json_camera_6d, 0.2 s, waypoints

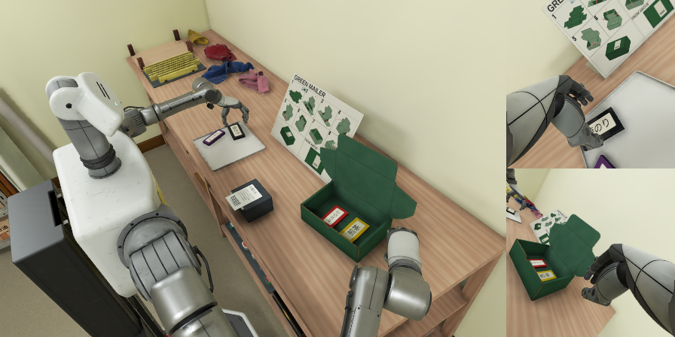R 355 206 902, 26 32 91, 22 -94 27, 16, tips 16 34 134, 25 66 135, 6 67 135, -11 68 131. L -80 -213 1637, 13 73 67, -94 30 -15, 73, tips 11 -6 134, 25 -96 136, 6 -96 135, -12 -96 132. Base. Camera 1016, -13 -73 -68
{"right": {"position": [0.355, 0.206, 0.902], "rotation": [-0.941, -0.128, 0.313, 0.217, -0.939, 0.268], "gripper": 0.016, "thumb": [0.016, 0.034, 0.134], "index": [0.025, 0.066, 0.135], "middle": [0.006, 0.067, 0.135], "ring": [-0.011, 0.068, 0.131]}, "left": {"position": [-0.080, -0.213, 1.637], "rotation": [0.306, 0.618, -0.724, -0.944, 0.297, -0.145], "gripper": 0.073, "thumb": [0.011, -0.006, 0.134], "index": [0.025, -0.096, 0.136], "middle": [0.006, -0.096, 0.135], "ring": [-0.012, -0.096, 0.132]}, "base": [0.000, 0.000, 0.000]}

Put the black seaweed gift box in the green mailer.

{"right": {"position": [0.355, 0.205, 0.902], "rotation": [-0.941, -0.129, 0.312, 0.217, -0.939, 0.267], "gripper": 0.016, "thumb": [0.016, 0.034, 0.134], "index": [0.025, 0.066, 0.135], "middle": [0.006, 0.067, 0.135], "ring": [-0.011, 0.068, 0.131]}, "left": {"position": [-0.076, -0.196, 1.655], "rotation": [0.293, 0.623, -0.725, -0.947, 0.294, -0.130], "gripper": 0.065, "thumb": [0.011, -0.012, 0.134], "index": [0.025, -0.094, 0.136], "middle": [0.006, -0.095, 0.135], "ring": [-0.012, -0.096, 0.132]}, "base": [0.000, 0.000, 0.000]}
